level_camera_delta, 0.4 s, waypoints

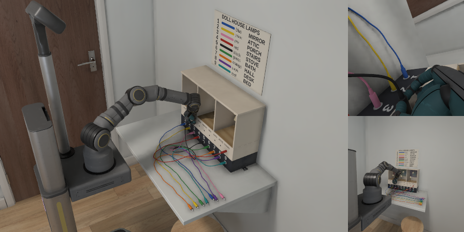R 104 1091 1636, 37 93 5, -55 18 81, 0, tips 18 30 89, 16 48 92, 5 38 53. Base. Camera 1189, 0 54 84, 100 0 0

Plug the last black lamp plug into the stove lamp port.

R497500498500500500499t499511495i502488494m500500500 B500500500
